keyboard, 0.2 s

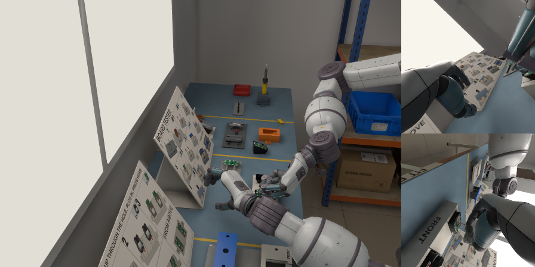R 190 783 1027, -86 44 27, -26 8 -96, 0, tips 24 48 134, 28 66 136, 9 55 79. L 48 771 982, -51 70 49, 30 68 -67, 57, tips 21 -19 153, 30 -97 155, 5 -97 154. Base. Camera 1660, 0 49 87, 100 0 0

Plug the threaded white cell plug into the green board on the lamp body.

R> a2 f2 w3 k3 e1 l7
